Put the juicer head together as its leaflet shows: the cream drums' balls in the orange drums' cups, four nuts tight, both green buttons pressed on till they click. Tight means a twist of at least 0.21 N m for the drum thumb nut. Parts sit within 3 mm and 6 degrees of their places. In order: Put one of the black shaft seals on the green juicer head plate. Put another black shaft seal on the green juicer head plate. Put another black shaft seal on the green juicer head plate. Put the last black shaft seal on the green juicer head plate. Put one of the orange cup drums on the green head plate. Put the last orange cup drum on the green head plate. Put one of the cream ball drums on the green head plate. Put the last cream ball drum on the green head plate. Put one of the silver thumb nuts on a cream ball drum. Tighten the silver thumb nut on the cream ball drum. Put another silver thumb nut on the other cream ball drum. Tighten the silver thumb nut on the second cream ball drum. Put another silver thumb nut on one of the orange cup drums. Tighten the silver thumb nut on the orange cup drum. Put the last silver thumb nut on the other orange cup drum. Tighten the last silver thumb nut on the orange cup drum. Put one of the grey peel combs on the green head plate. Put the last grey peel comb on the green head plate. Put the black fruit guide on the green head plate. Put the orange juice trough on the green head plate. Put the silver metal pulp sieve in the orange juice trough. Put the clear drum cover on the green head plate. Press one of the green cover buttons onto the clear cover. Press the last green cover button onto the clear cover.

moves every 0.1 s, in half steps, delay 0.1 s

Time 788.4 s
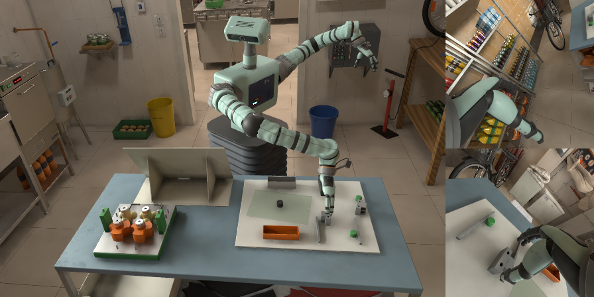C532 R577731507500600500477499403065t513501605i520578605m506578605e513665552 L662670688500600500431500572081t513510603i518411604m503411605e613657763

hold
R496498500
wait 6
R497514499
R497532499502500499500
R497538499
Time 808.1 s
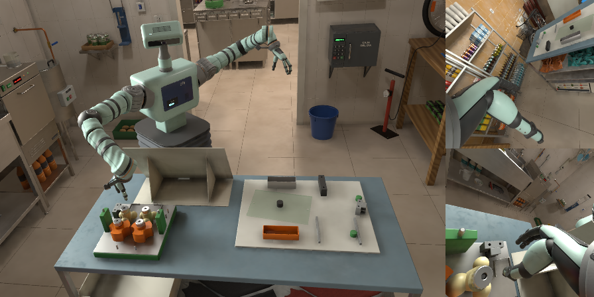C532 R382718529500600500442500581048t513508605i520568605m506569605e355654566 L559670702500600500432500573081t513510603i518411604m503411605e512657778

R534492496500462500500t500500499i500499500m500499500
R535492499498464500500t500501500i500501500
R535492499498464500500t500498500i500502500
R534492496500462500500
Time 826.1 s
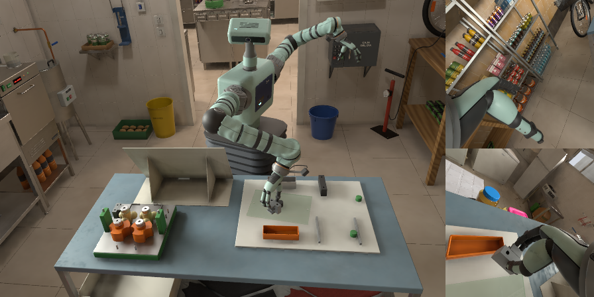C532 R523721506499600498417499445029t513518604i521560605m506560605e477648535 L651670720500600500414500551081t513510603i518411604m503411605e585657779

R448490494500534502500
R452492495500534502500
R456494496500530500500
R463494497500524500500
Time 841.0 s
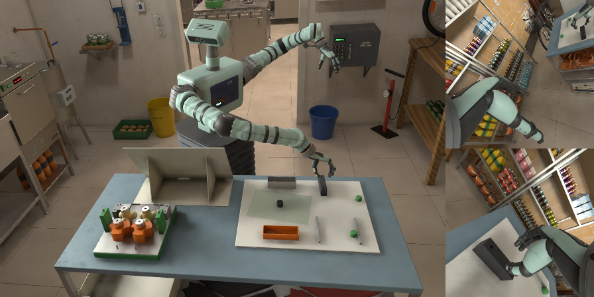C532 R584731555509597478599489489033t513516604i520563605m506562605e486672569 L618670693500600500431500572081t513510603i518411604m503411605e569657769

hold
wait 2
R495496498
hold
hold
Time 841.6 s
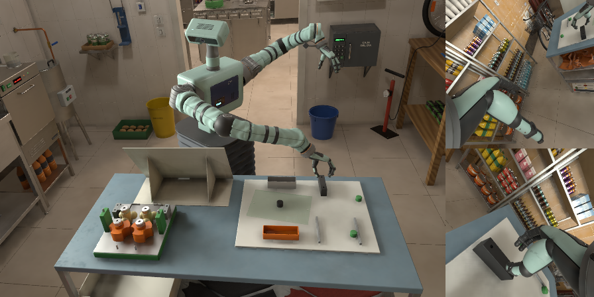C532 R584731555509597478599488488033t513516604i520563605m506562605e485672569 L618670694500600500431500572081t513510603i518411604m503411605e569657769

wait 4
R494512501499498498500
R492528502e504508504
R494536501e506512508
R496534500e507520510
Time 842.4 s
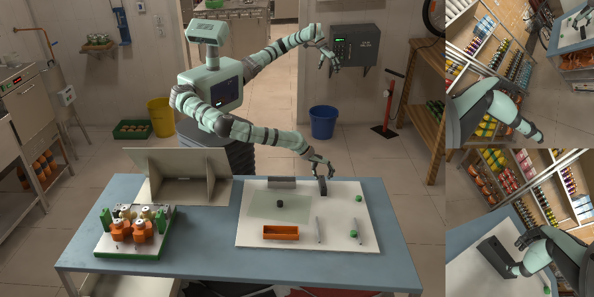C532 R583735555509597478599488489033t513516604i520563605m506562605e485673569 L618670694500600500431500572081t513510603i518411604m503411605e569657769

R496528502
R496518502
R496508500
hold
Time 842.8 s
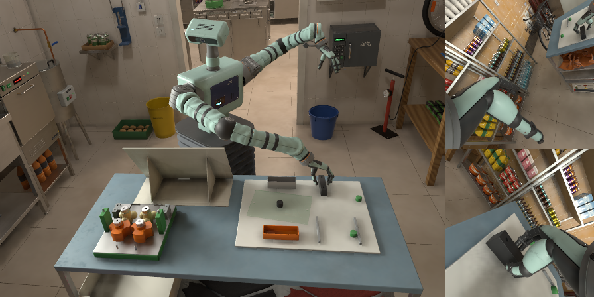C532 R583741555509597478599488489033t513516604i520563605m506562605e486676571 L618670693500600500431500572081t513510603i518411604m503411605e569657769

hold
R496496502t500502500i500498500m500498500
Rt500504500i500496500m500495500
Ri500496500
Rt500504500i500496500m500495500
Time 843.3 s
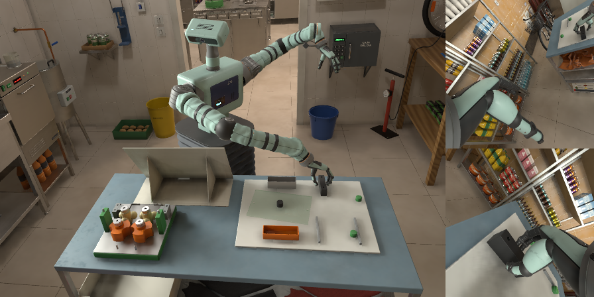C532 R583742555510597478599488489030t513518604i520561605m506560605e486677571 L618670694500600500431500572081t513510603i518411604m503411605e569657769

Rt500503500i500496500m500495500
Rt500503500i500496500m500495500
Rt500503500i500496500m499500500
Rt500499500i500495500m500501500
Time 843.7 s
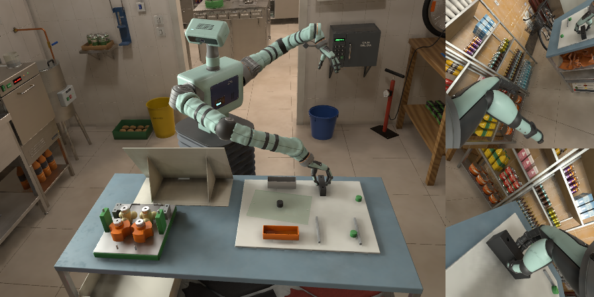C532 R583742555510597478599488489023t513521604i520557605m506556605e486677571 L618670694500600500431500572081t513510603i518411604m503411605e569657769

Rt500504499i500498499m500497499
Rt501515496i499494498m500491497
Rt502525491i498490496m499487495
R496490502t503527490i498489496m499487495
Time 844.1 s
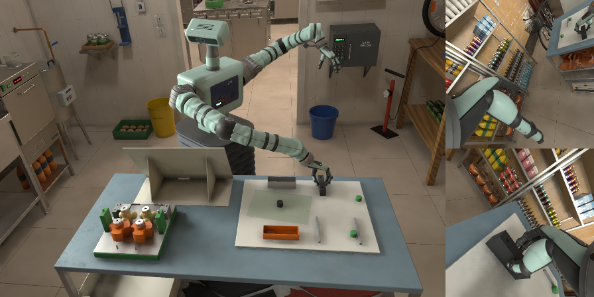C532 R583742555510597478599488489020t513521604i520554605m506554605e486677571 L618670694500600500431500572081t513510603i518411604m503411605e569657769

R496484502i498488496
R497478499
R497476499
R496474500
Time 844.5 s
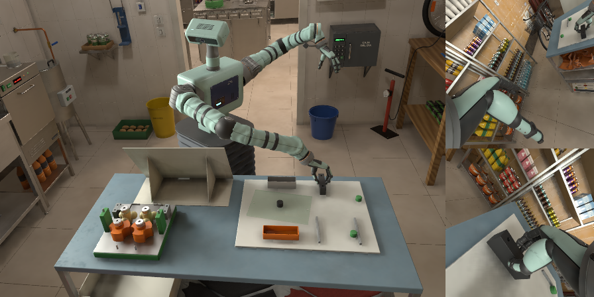C532 R583739555510597478599488489018t513523604i519554605m505554605e486675570 L618670693500600500431500572081t513510603i518411604m503411605e569657769

R496474502
R496482502
hold
hold
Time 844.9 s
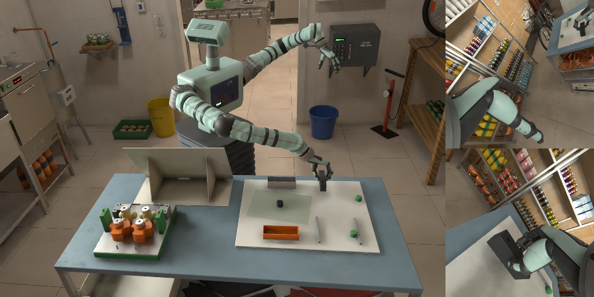C532 R583735556510597478599488489018t513523604i519554605m505554605e485672569 L618670694500600500431500572081t513510603i518411604m503411605e569657769

R478482491500504500500
R458466483500512500500
R439458472500518500500
R424456464500522500500
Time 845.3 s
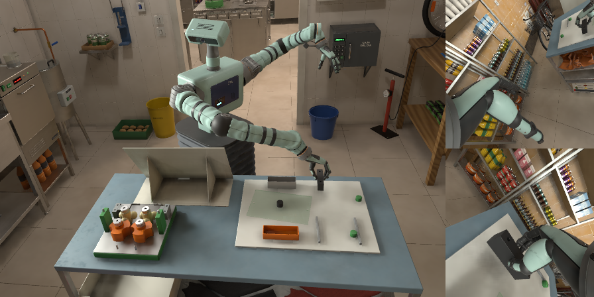C532 R579732554509597477598488485018t513523604i519554605m505554605e482669566 L618670693500600500431500572081t513510603i518411604m503411605e569657769

R413456461500526500500
R411454460500528500500
R411454457501528502500
R410456458501528502500
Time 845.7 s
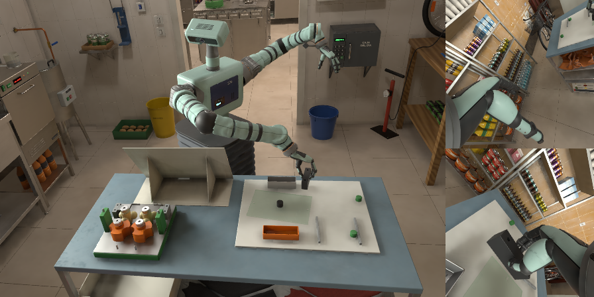C532 R562723545505597476594487468018t513523604i519554605m505554605e467660557 L618670693500600500431500572081t513510603i518411604m503411605e569657769

R410456458501528502500
R410454458501528502500t501525491m500487494
R410454458501528502500
R409454456501528502500
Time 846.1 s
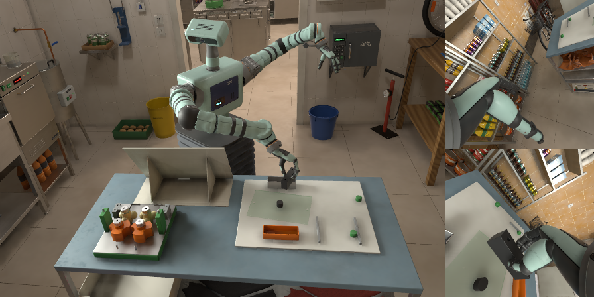C532 R545715537501597475586487451018t513523604i519554605m505554605e451651554 L618670694500600500431500572081t513510603i518411604m503411605e569657769

R409454456501528502500
R410456458499528503500
R415458460499526503500
R420460462501524502500
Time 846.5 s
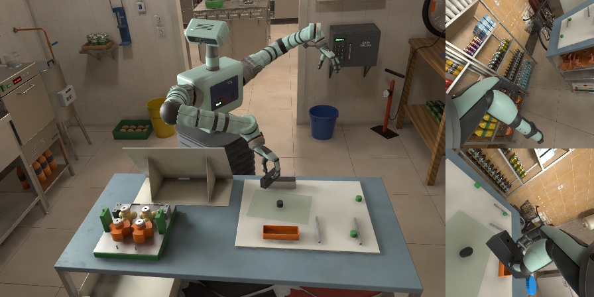C532 R523705526495597476573487433018t512523604i519554605m507554605e436644554 L618670693500600500431500572081t513510603i518411604m503411605e569657769

R430464468501522502500
R441468471500518500500
R456476479500514500500
R469482487501510502500
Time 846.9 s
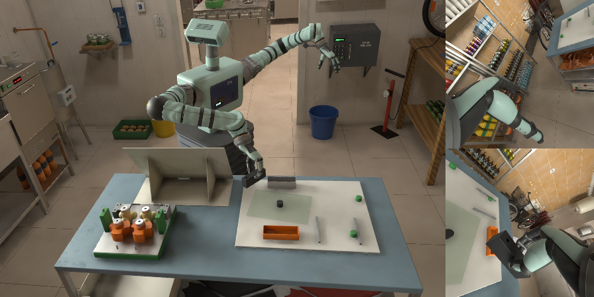C532 R508697519491597478562488422018t512523604i519553605m507554605e425641556 L618670693500600500431500572081t513510603i518411604m503411605e569657769

R481490494t503525490m498487494
R492496497498502501500
hold
hold
